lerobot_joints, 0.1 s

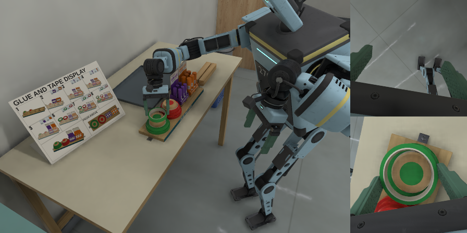R joints 93 23 -66 72 80 -83 149, 609 -95 103, 8 34 -94, 97 -26 -1, 86. L joints 126 73 -77 125 100 -103 -134, 395 341 286, 20 1 -98, -12 -99 -3, 110. Torso joints 453. Base. Camera 779 807 833, -21 -74 -64, -96 29 -3
{"right_j1.pos": 92.9, "right_j2.pos": 23.0, "right_j3.pos": -66.0, "right_j4.pos": 72.4, "right_j5.pos": 79.7, "right_j6.pos": -82.8, "right_j7.pos": 149.4, "right_grip.pos": 78, "left_j1.pos": 125.6, "left_j2.pos": 72.8, "left_j3.pos": -77.0, "left_j4.pos": 124.8, "left_j5.pos": 99.7, "left_j6.pos": -102.8, "left_j7.pos": -133.8, "left_grip.pos": 100, "t1.pos": 453.1, "forward.pos": 0.0, "left.pos": 0.0, "turn_left.pos": 0.0}

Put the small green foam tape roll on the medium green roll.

{"right_j1.pos": 92.5, "right_j2.pos": 23.1, "right_j3.pos": -65.8, "right_j4.pos": 72.2, "right_j5.pos": 79.7, "right_j6.pos": -82.2, "right_j7.pos": 148.9, "right_grip.pos": 78, "left_j1.pos": 125.6, "left_j2.pos": 72.8, "left_j3.pos": -77.0, "left_j4.pos": 124.8, "left_j5.pos": 99.7, "left_j6.pos": -102.8, "left_j7.pos": -133.8, "left_grip.pos": 100, "t1.pos": 453.0, "forward.pos": 0.0, "left.pos": 0.0, "turn_left.pos": 0.0}
